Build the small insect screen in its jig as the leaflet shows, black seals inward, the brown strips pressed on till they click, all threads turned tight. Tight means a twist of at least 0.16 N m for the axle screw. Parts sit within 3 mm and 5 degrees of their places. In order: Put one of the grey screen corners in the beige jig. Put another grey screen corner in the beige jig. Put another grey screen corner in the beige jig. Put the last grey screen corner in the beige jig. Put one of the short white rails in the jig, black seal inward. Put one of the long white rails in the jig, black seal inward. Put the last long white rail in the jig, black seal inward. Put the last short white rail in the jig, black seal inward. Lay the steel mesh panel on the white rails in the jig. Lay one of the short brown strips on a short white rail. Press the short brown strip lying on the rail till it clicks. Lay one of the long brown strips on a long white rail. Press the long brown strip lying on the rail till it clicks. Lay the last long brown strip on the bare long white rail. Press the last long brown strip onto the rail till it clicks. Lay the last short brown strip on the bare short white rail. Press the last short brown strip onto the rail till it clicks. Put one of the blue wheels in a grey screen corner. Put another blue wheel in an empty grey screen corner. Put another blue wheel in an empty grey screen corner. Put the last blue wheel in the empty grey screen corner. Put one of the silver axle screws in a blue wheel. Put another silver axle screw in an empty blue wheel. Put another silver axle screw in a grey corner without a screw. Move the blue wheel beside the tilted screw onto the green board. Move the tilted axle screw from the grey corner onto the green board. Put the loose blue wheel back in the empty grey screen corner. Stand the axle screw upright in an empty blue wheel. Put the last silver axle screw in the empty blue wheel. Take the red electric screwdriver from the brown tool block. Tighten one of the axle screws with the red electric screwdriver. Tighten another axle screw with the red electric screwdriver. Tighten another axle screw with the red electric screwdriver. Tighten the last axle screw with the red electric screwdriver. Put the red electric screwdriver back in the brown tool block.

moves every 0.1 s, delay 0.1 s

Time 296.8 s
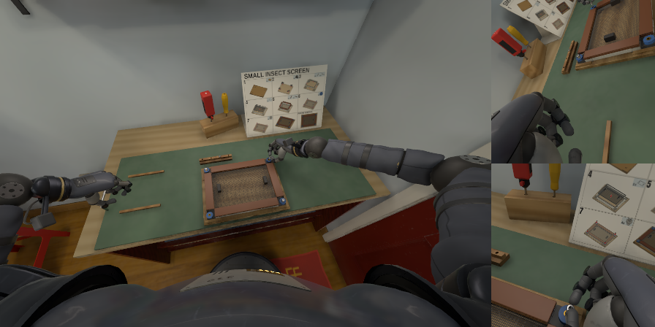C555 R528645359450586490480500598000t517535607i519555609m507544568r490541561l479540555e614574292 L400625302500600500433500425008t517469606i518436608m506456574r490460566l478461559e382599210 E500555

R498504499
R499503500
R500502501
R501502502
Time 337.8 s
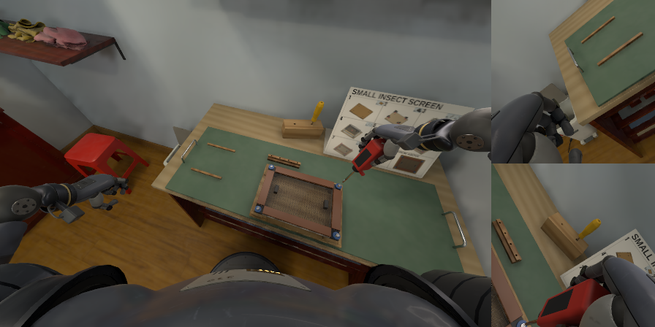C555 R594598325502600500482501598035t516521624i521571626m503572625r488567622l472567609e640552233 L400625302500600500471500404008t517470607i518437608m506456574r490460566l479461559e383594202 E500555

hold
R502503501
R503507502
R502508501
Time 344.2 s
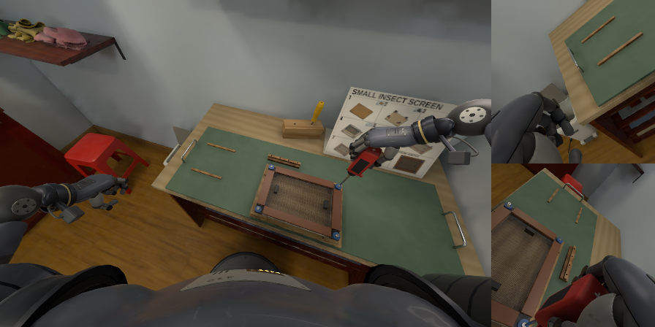C555 R594605326502600502408501539033t526523624i520573626m503570625r488558619l472567609e639551244 L400625302500600500471500404008t517470607i518437608m506456574r490460566l479461559e383594202 E500555

hold
Rt494538485
Rt495538485m501486495r501498500
R499498499500499500500
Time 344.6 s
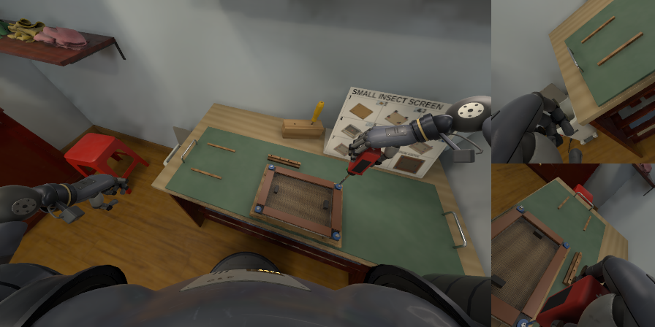C555 R594605326502600502406501534035t521522624i520573626m503572625r488561620l472567609e639551245 L400625302500600500471500404008t517470607i518437608m506456574r490460566l479461559e383594202 E500555

R499490496500497500500
R497482490500495499500t497539485m501485495r501499499
R492484477500492500500
R488490464500489500500
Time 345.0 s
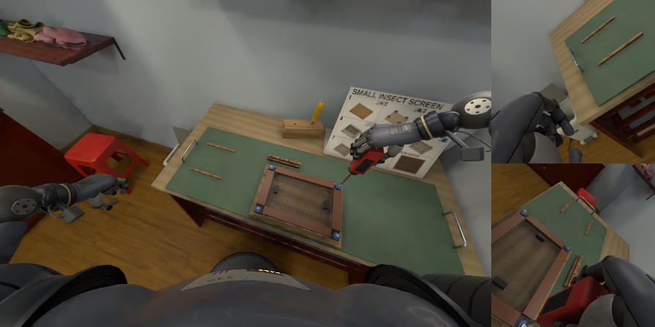C555 R592601322502600503404501528035t518522625i521572626m504572625r488561620l472567609e640551241 L400625302500600500471500404008t517470607i518437608m506456574r490460566l479461559e383594202 E500555

R486494456500487500500i499475492r501496499
R484497453500486500500
R484498454500486501500
R484498454500486501500
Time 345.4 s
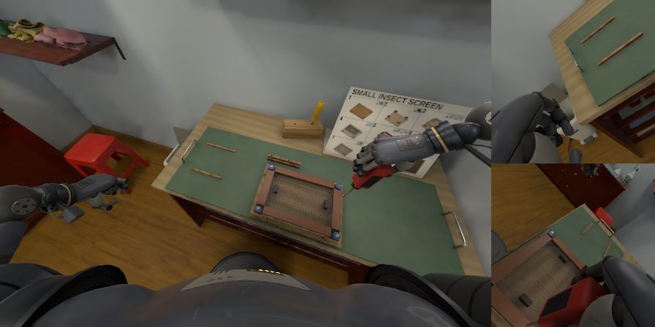C555 R586599303501600504400501508035t517521625i521572626m504572625r488562620l472567609e639552229 L400625302500600500471500404008t517470607i518437608m506456574r490460566l479461559e383594202 E500555

R485498454500486501500e495507472
R485498456500487501500
R487498463500489500500
R490499471500491500500t499540484
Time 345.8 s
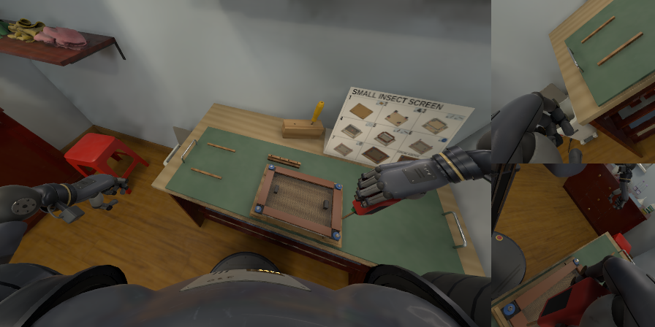C555 R580598284500600504401500488035t517521625i521572626m504572625r488562620l472567609e638554217 L400625302500600500471500404008t517470607i518437608m506456574r490460566l479461559e383594203 E500555

R494499484
R498499495499498501500
hold
hold
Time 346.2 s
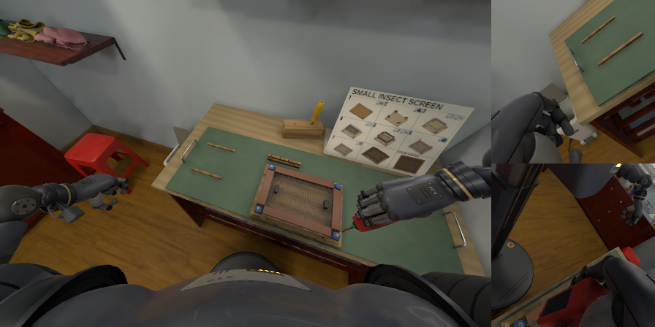C555 R578598278499600504402500481035t516521625i521572626m504572625r488562620l472567609e637554215 L400625302500600500471500404008t517470607i518437608m506456574r490460566l479461559e383594203 E500555

hold
hold
R500503498
R501507496t498540485
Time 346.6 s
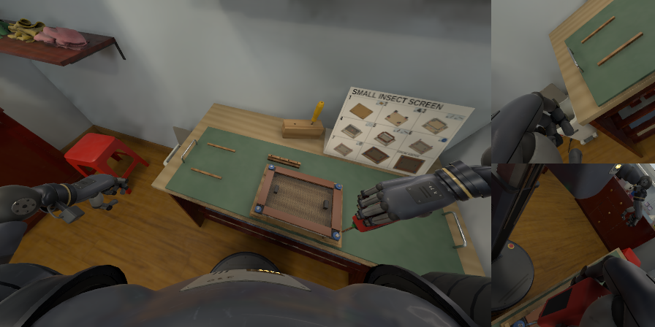C555 R578598278499600504402499482035t516521625i521572626m504572625r488562620l472567609e637554214 L400625302500600500471500404008t517470607i518437608m506456574r490460566l479461559e383594202 E500555

R501508497
R500506499
R499506500
R499507500
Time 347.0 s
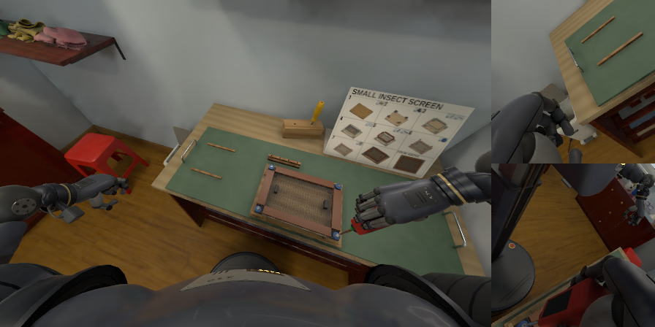C555 R578602277499600504402499482035t515521625i521571626m504572625r488562620l472567609e636554213 L400625302500600500471500404008t517470607i518437608m506456574r490460566l479461559e383594203 E500555

R500506500
R500505500
R500505500t501541484r501496499
R500505500
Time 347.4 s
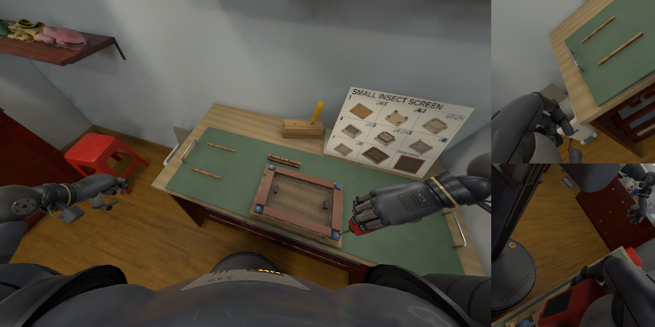C555 R578605277499600504402499482036t514521625i521571626m504572625r488562620l472567609e637553214 L400625302500600500471500404008t517470607i518437608m506456574r490460566l479461559e383594202 E500555

R500505499
R500507499
hold
Rt506542483i500477493m500486496r500497500
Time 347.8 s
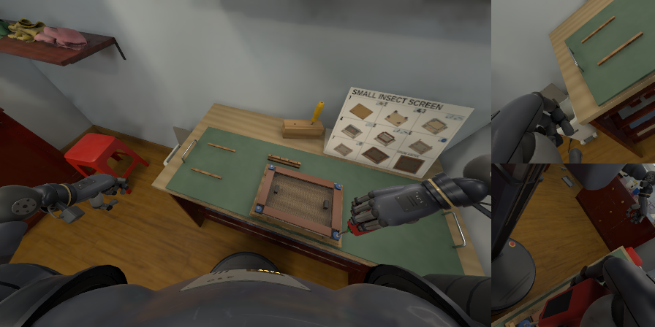C555 R578606277499600505402500482035t513520625i521570625m504572625r487562620l472567609e637553214 L400625302501600500471500404008t517470607i518437608m506456574r490460566l479461559e383594203 E500555

hold
hold
Ri498477492r501500500
Rt504541483r501502501
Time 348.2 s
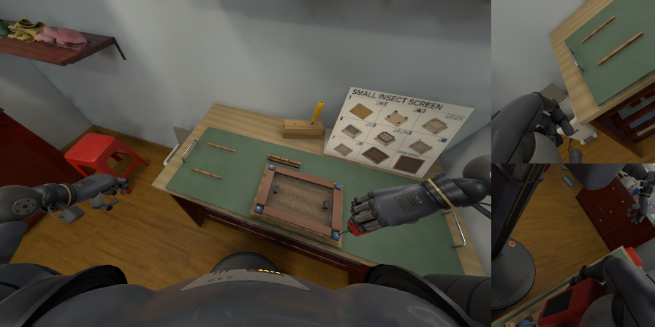C555 R578606277499600505402500482035t515521624i522571626m504572625r487562621l472567609e637553214 L400625302501600500471500404008t517470607i518437608m506456574r490460566l479461559e383594203 E500555

hold
Rt504540484i499476492r501498500
hold
hold
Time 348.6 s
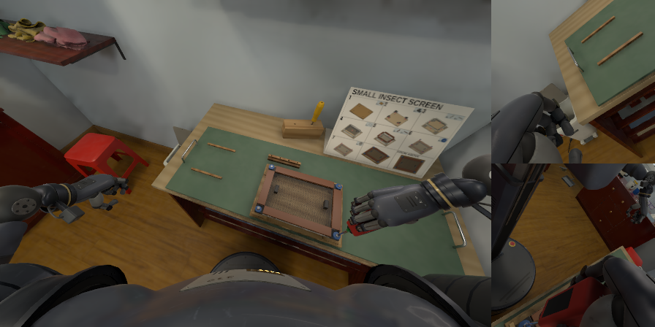C555 R578606277499600505402499482035t515522624i521572626m504573625r487563621l472567609e637553214 L400625302501600500471500404008t517470607i518437608m506456574r490460566l479461559e383594203 E500555

R501505500t503539484i499475492r501500500
hold
R502505500
hold
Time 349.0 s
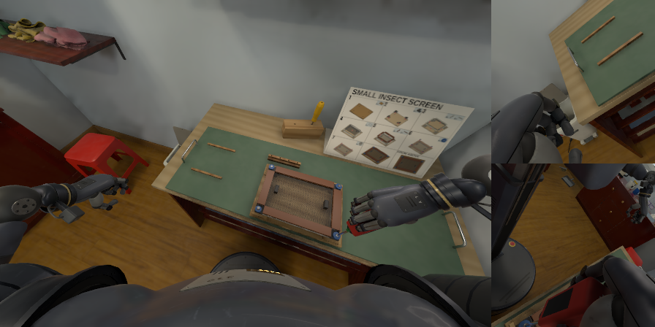C555 R578606277499600505402499482035t515522624i521572626m504573625r487563621l472567609e637553214 L400625302501600500471500404008t517470607i518437608m506456574r490460566l479461559e383594203 E500555

R501505500t502539484r501498499
hold
hold
Rr501496499
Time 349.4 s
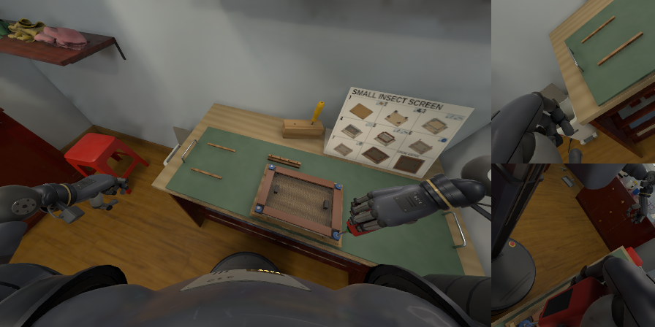C555 R578607277498600504402499482035t515521624i521571626m504573625r487563621l472567609e637553214 L400625302501600500471500404008t517470607i518437608m506456574r490460566l479461559e383594203 E500555

R501505500500500499500
hold
hold
hold
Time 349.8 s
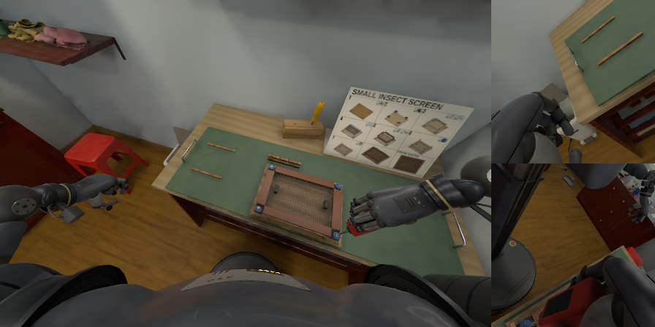C555 R578607277499600505402500481036t513521624i521571625m504573625r487563621l472567609e637553214 L400625302501600500471500404008t517470607i518437608m506456574r490460566l479461559e383594203 E500555

R502505501
Ri499478493
R502505501
Rt514541485i499481494r501493498
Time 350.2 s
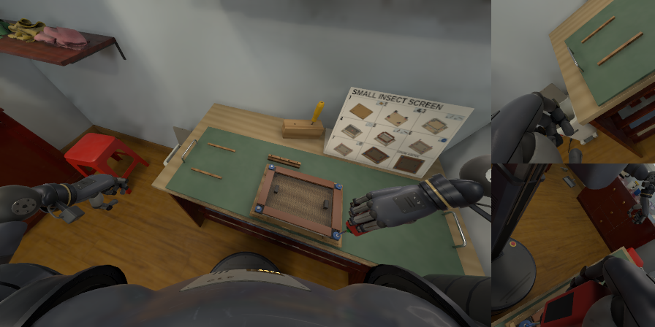C555 R578607277499600505402499480035t503520623i521567625m505573625r487565621l472567609e637553214 L400625302501600500471500404008t517470607i518437608m506456574r490460566l479461559e383594203 E500555

Rt520542485i499484495r501492497
Rt524542485i499486495r501491497
R503504502500502499500t525543485
R503501502500496499500
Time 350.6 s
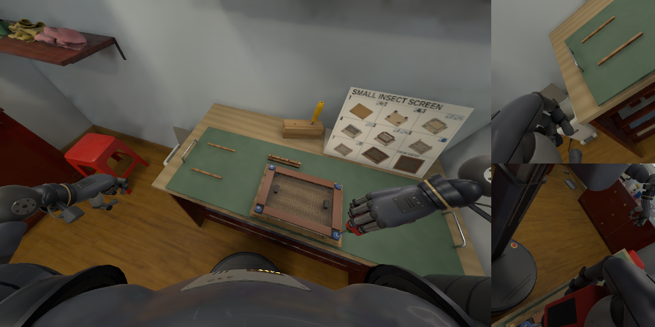C555 R577607277498600504402499479034t500520622i522565624m506574625r487566621l472567609e637553215 L400625302501600500471500404008t517470607i518437608m506456574r490460566l479461559e383594203 E500555

R503498502500489499500t526543484i498485495m498484495r501492497
R502497502500486499500
R502497502500486499500t523544483i498483494
R501497501501485499500
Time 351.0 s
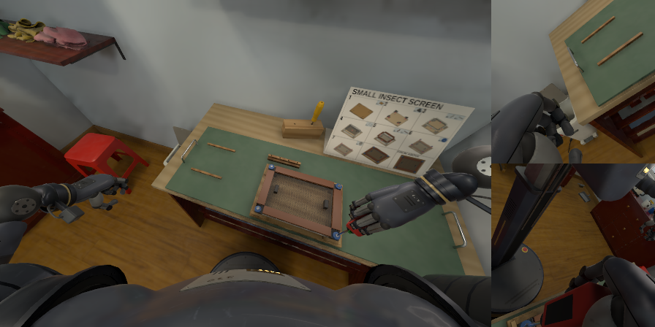C555 R578607277498600503408499460036t508520624i522568625m505574625r487563620l472567609e639552222 L400625302500600500471500404008t517470607i518437608m506456574r490460566l479461559e382594202 E500555

R500496500501485500500i498480493r501496499
R500496500500485500500t516542483i498478493
R500496500500485500500
R500496500500485500500t510541483i499476492r500499500
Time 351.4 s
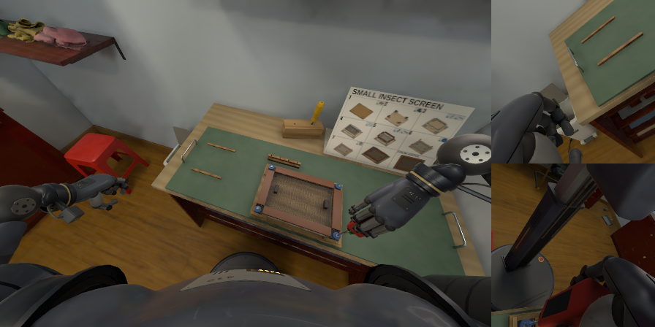C555 R578606277497600503420500440036t517521624i521571625m504573625r488561620l472567609e639552229 L400625302500600500471500404008t517470607i518437608m506456574r490460566l479461559e382594202 E500555

R500496500500485500500t507540483i499475492r500502500
R500497500500484500500t504540484i499474492r500504501
R500498500500484500500t501539484
R500498500500484499500t498539485r500502501
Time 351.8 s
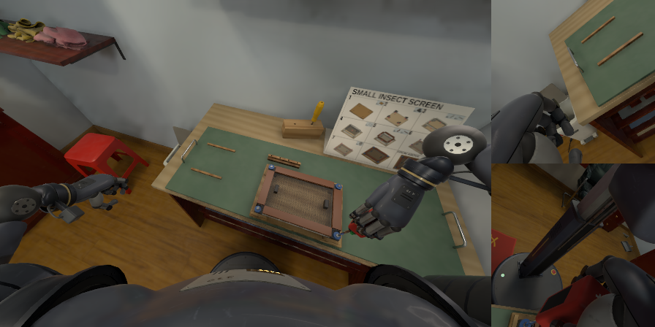C555 R578606278496600502437499422034t524522624i520573626m504571625r488559619l472567609e640551237 L400625302500600500471500404008t517470607i518437608m506456574r490460566l479461559e383594202 E500555

R500499500500483499500
R500499501500483500500t496538485i500473491r500502501
R500499501500484500500
R500499500500490500500t496538485r500503501
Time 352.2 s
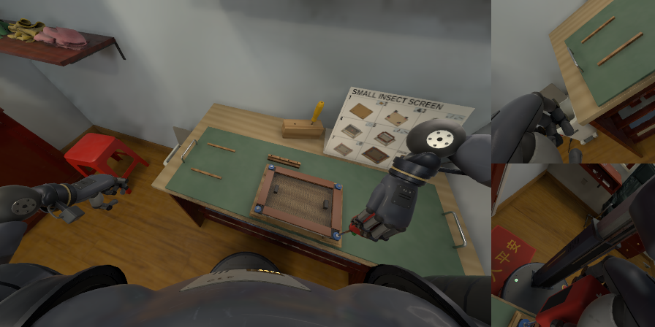C555 R578605278496600501459500409034t523522624i519573626m503571625r488559620l472567609e639551245 L400625302500600500471500404008t517470607i518437608m506456574r490460566l479461559e383594202 E500555

hold
Rt496538485
Rt496538485r501500500
R499497500500501500500
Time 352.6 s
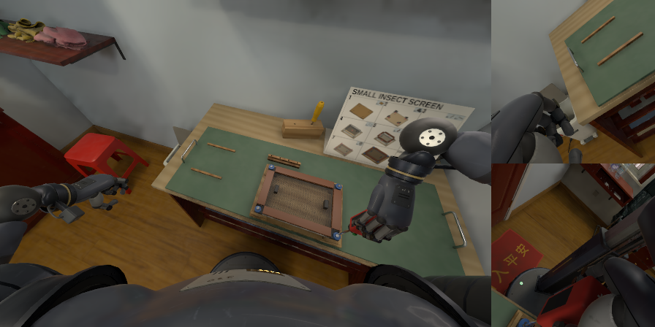C555 R578605278496600501468500405035t518522624i519573626m503573625r487561620l472567609e639551248 L400625302500600500471500404008t517470607i518437608m506456574r490460566l479461559e383594202 E500555

R495489502500503500500
R487481504500507500500t499538485i501474492r501497499
R472483510500511500500e496493521 Le500500499
R458491515500515500500e493490533
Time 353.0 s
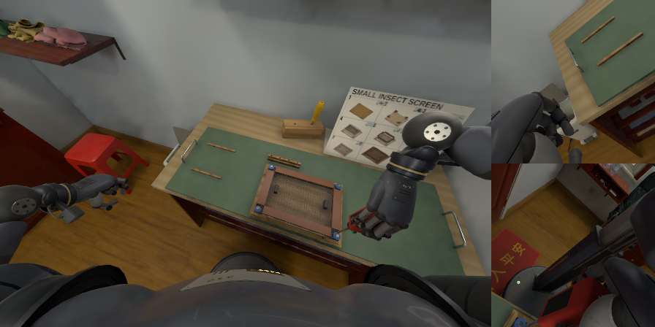C555 R576601279496600501463500407035t516522624i520572626m504573625r487562620l472567609e639551249 L400625302500600500471500404008t517470607i518437608m506456574r490460566l479461559e383594202 E500555

R451496518500517500500e489492540
R449498518500517500500t499539485i498476492
R448498518500517500500
R448498518500518501500
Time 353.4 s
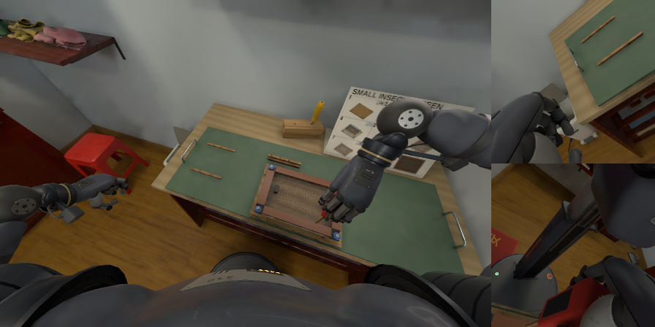C555 R556599286497600502442500419035t515521624i521571626m504573625r488562620l472567609e634547266 L400625302500600500471500404008t517470607i518437608m506456574r490460566l479461559e383594202 E500555

R448498518500518501500
R448499518500518501500e476493538
R448499519500517501500e472492538
R450498518500517501500e471490534
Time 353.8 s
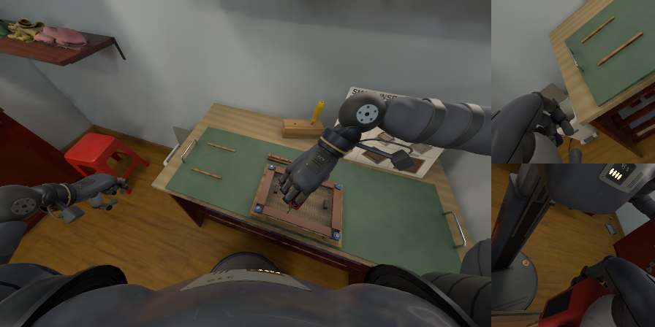C555 R530599295498600502420500440036t513521624i520571625m504573625r487562620l472567609e621544288 L400625302500600500471500404008t517470607i518437608m506456574r490460566l479461559e383594202 E500555

R456498515501515501500
R466499512501512501500
R481499507
R494499503501502501500
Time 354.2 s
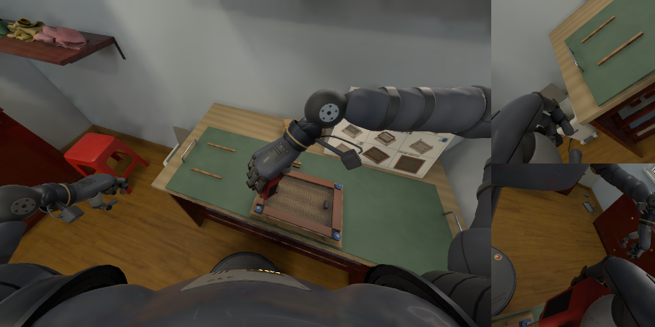C555 R515598300499600502411500455036t513521624i520571625m504573625r487562620l472567609e612541297 L400625302501600500471500404008t517470607i518437608m506456574r490460566l479461559e383594202 E500555

hold
hold
hold
hold
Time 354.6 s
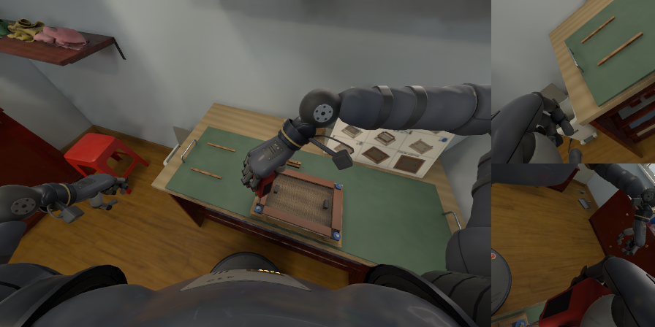C555 R513598301498600503410500457036t513521624i520571625m504573625r487562620l472567609e611541298 L400625302500600500471500404008t517470607i518437608m506456574r490460566l479461559e382594202 E500555

R498503497
R498506495
R499507496
R500507499
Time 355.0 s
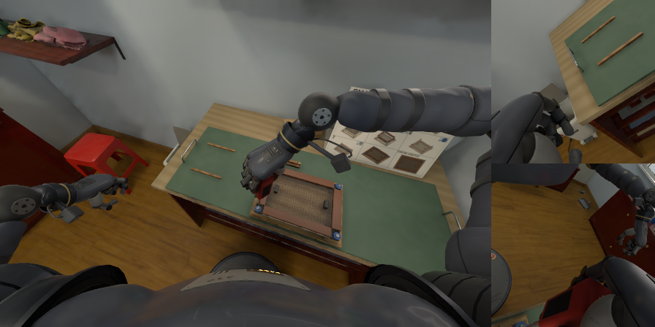C555 R512600300498600503410499457036t513521624i520571625m504573625r487562620l472567609e611542298 L400625302500600500471500404008t517470607i518437608m506456574r490460566l479461559e383594202 E500555

R500507500
R500506500
R500506500
R500505500
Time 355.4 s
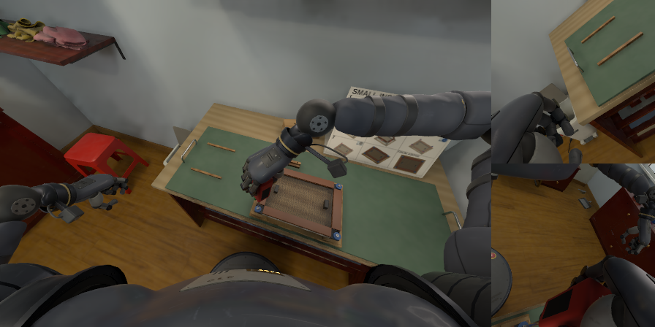C555 R512603300498600503410500457036t513521624i520571625m504573625r487562620l472567609e611544299 L400625302500600500471500404008t517470607i518437608m506456574r490460566l479461559e383594202 E500555

R500505500
R500505500r501495498
R500505500
R501507500
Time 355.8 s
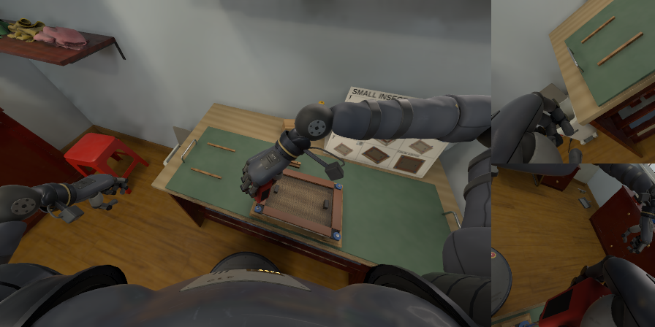C555 R512605300498600503410499457036t513521624i520571625m504573625r487562620l472567609e610545299 L400625302500600500471500404008t517470607i518437608m506456574r490460566l479461559e383594203 E500555

R501508500
Re499500501
hold
hold
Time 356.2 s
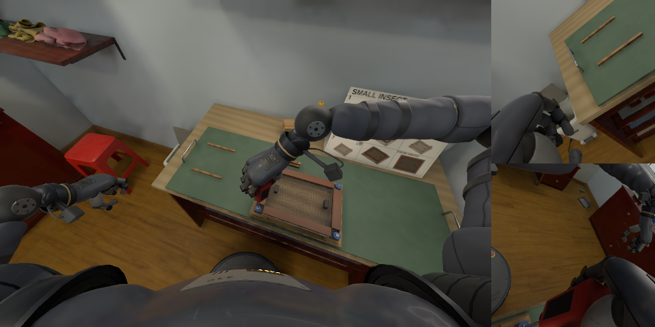C555 R512606301498600504410499457036t512521624i520570625m504573625r487562620l472567609e610545300 L400626302501600500471500404008t517470607i518437608m506456574r490460566l479461559e383594203 E500555

hold
hold
hold
hold
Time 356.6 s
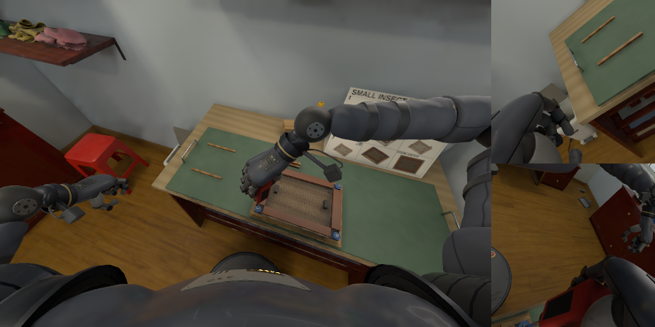C555 R512607301498600504410499457036t512521624i520570625m504573625r487562620l472567609e610545300 L400626302501600500471500404008t517470607i518437608m506456574r490460566l479461559e383594203 E500555

hold
hold
hold
Rt504540485i500478493m501484495
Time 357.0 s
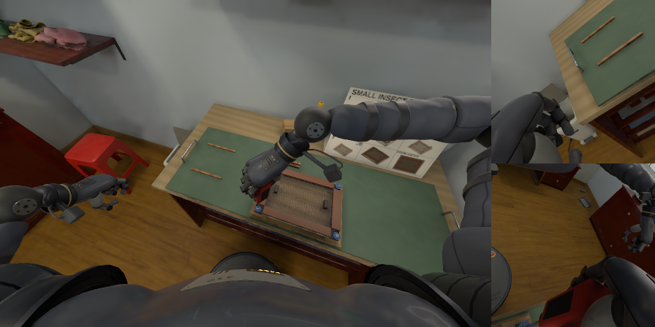C555 R512607301498600504410499457036t512521624i520570625m504573625r487562620l472567609e610545300 L400626302501600500471500404008t517470607i518437608m506456574r490460566l479461559e383594203 E500555

hold
hold
hold
hold
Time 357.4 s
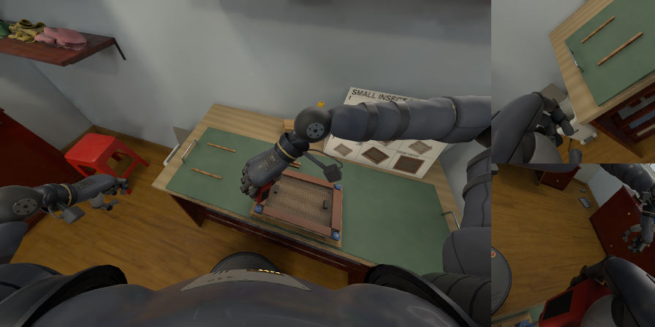C555 R512607301498600504410499457036t512521624i521570625m505573625r487562620l472567609e610545300 L400626302500600500471500404008t517470607i518437608m506456574r490460566l479461559e383594203 E500555

R501505500
hold
hold
R501506499
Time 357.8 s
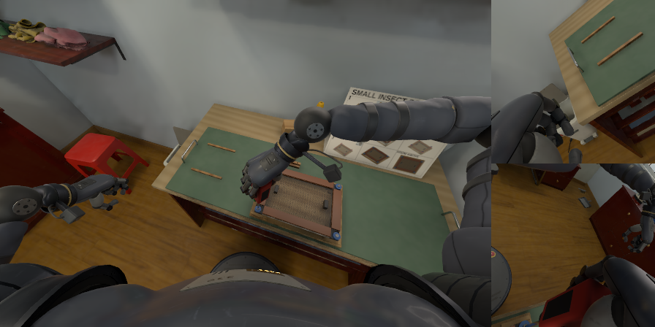C555 R512607301498600503410499457036t512521624i521570625m505573625r487562620l472567609e610545300 L400626302500600500471500404008t517470607i518437608m506456574r490460566l479461559e383594203 E500555

Rt505540485
hold
hold
R501506500
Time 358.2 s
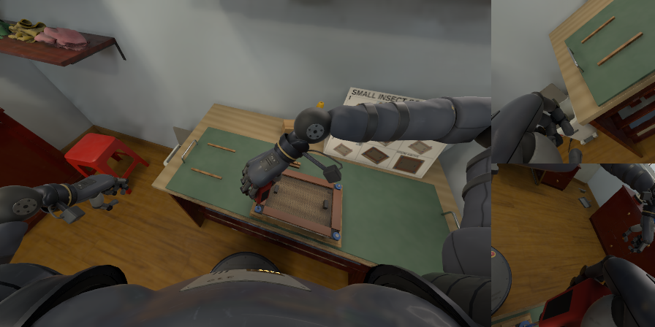C555 R512607300498600504410499457036t512521624i521570625m505573625r487562620l472567609e610545300 L400626302500600500471500404008t517470607i518437608m506456574r490460566l479461559e383594203 E500555

hold
R501506500
Rt509541485r501495499
hold
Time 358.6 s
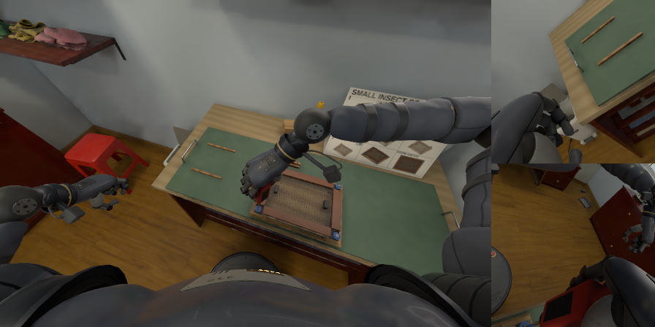C555 R512607300498600504410499456035t508520624i522569625m505573625r487563620l472567609e610545300 L400626302501600500471500404008t517470607i518437608m506456574r490460566l479461559e383594203 E500555

hold
Rt515541485i498481494
Rt521542485i498484495r501492497
Rt525543485m498483494
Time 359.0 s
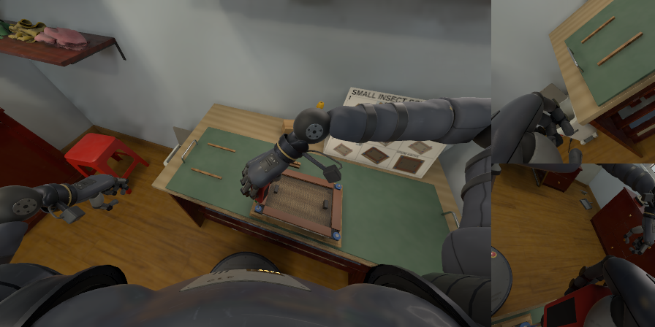C555 R512608300497600503411499455034t500520622i522565624m507573625r487565621l472567609e610546300 L400626302501600500471500404008t517470607i518437608m506456574r490460566l479461559e383594203 E500555

Rt527543484r501492497
hold
hold
R502501501499495499500t527544483r501493498
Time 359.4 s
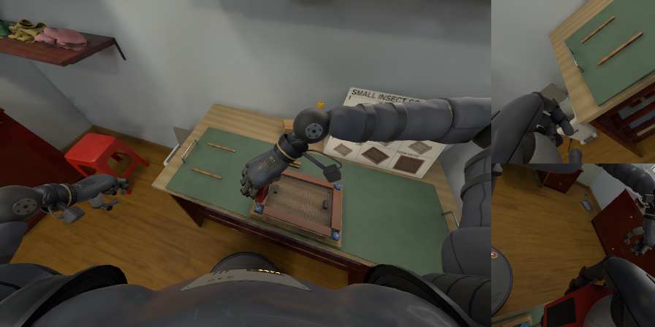C555 R512608300497600503411499454034t501520623i522566624m507573625r487564621l472567609e610546300 L400626302500600500471500404008t517470607i518437608m506456574r490460566l479461559e383594203 E500555

R502498502499488499500
R501497502500485500500
R501496501500484500500
R501496500500485500500t521544483i498481494
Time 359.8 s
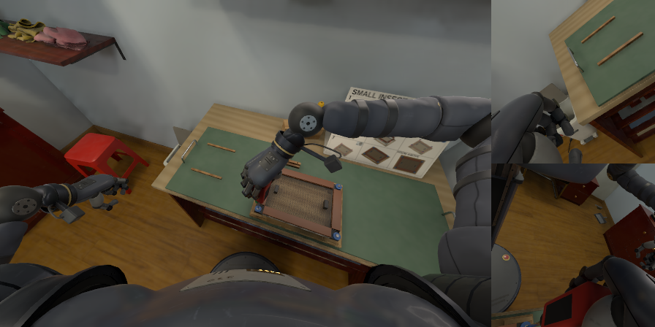C555 R512607300498600502421499439036t508519624i522568625m506573625r487563620l472567609e607547302 L400625302500600500471500404008t517470607i518437608m506456574r490460566l479461559e383594202 E500555

R500496499500485500500e488499508
R500496499500484500500t515543483i498478493r500498499e488498508
R500496500500484500500t512542483i498477492m499484494r500501500e487499508
R500496500500484500500e489501507
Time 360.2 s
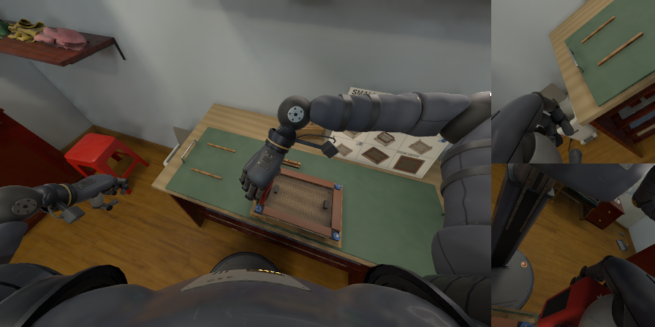C555 R513606300497600501443499418035t519521625i520571626m505572625r488559619l472567609e600548306 L400625302500600500471500404008t517470607i518437608m506456574r490460566l479461559e383594202 E500555

R500497500500483501500t506541484i500475492e486502508
R501497500500483500500
R501498500500483500500t500539485m500486495r500501500
R500499500500482500500t497538485i500474491
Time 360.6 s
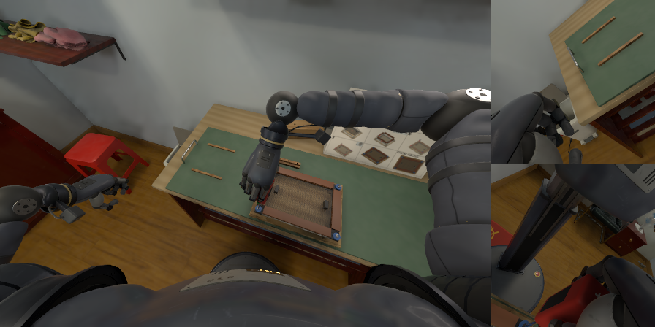C555 R513607301497600500467499406034t526522624i520572626m504570625r488559619l472567609e594550310 L400626302500600500471500404008t517470607i518437608m506456574r490460566l479461559e383594202 E500555

R500499500500483500500t495538485m501487495e484498507
R500499500500490500500t494538485
hold
Rt494538485r501499500
